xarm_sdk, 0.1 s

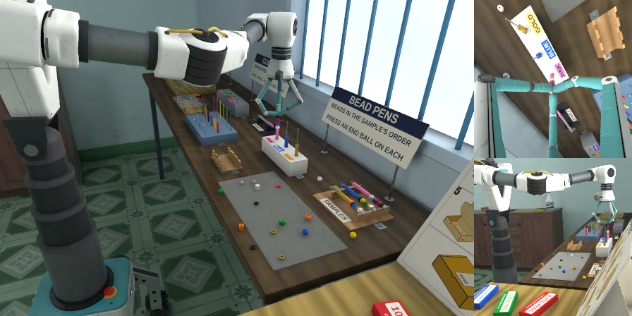R 683 85 109, 0 0 -100, -62 78 0, 5, tips 0 -7 166, 5 4 167, -11 6 167. Base. Camera 332 -883 506, 19 87 -46, 98 -22 0
arm.set_servo_cartesian([682.7, 85.2, 109.1, 179.9, 0.0, -141.6])
arm.set_gripper_position(23)
arm.move_thumb(0.0, -7.3, 166.3)
arm.move_index(4.7, 4.0, 166.8)
arm.move_middle(-11.1, 6.4, 166.6)
base.move(0.0, 0.0, 0.0)

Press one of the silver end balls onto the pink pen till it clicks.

arm.set_servo_cartesian([682.7, 85.1, 109.1, 179.9, 0.0, -141.6])
arm.set_gripper_position(0)
arm.move_thumb(0.0, -2.7, 164.7)
arm.move_index(-4.3, 0.0, 160.8)
arm.move_middle(1.9, -0.5, 157.6)
base.move(0.0, 0.1, 0.0)
